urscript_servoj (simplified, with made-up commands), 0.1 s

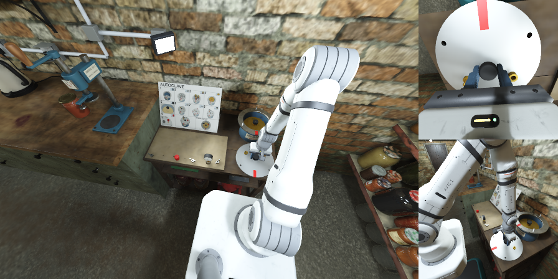R joints 4 40 130 -1 10 -5, 447 -28 36, 0 0 -100, -2 100 0, 37. Torso joints 477. Camera -4 165 788, 57 12 -82, 21 -98 0
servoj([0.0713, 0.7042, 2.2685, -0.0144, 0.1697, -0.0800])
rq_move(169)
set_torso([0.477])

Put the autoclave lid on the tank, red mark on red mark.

servoj([0.0810, 0.5788, 2.3404, -0.0102, 0.2216, -0.0937])
rq_move(255)
